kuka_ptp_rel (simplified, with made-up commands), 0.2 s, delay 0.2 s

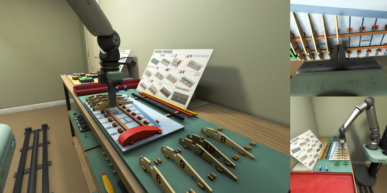R joints 6 19 20 119 -10 43 20, 457 82 62, 0 0 -100, 0 -100 0, 3. Torso joints 489. Camera 265 -420 250, 54 78 -30, 82 -57 1

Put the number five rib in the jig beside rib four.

PTP_REL {A1 -0.14, A2 0.35, A3 -0.12, A4 0.16, A5 -0.20, A6 -0.48, A7 0.19}
GRIP(0.0)
